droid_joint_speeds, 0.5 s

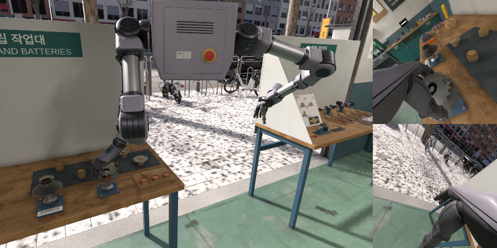R joints -44 74 109 23 -23 53, 372 -509 247, 0 0 -100, 100 0 0, 96, tips 15 -12 123, 26 105 124, 5 106 125, -16 106 122, -40 102 103. L joints -40 -3 106 -35 -83 127, 100 362 94, 5 0 -100, 46 -89 2, 88, tips 15 -4 126, 26 -110 121, 5 -104 125, -16 -101 122, -39 -100 104. Torso joints 703. Base. Camera -883 142 666, 93 -14 -33, -14 -99 3

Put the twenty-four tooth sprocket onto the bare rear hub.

[0.00, 0.00, 0.00, 0.00, 0.00, 0.00, 0.00, 0.000, 0.000, 0.000, 0.000, 0.000, 0.000, 0.000, 0.000, 0.000, 0.000, 0.000, 0.000, 0.000, 0.000, 0.000, 0.00, 0.00, 0.01, 0.00, -0.01, -0.01, 0.24, 0.000, 0.000, 0.000, 0.000, -0.002, 0.000, 0.000, 0.000, 0.000, -0.002, -0.002, -0.001, 0.000, 0.000, 0.000, 0.000, 0.000, 0.000, 0.000]
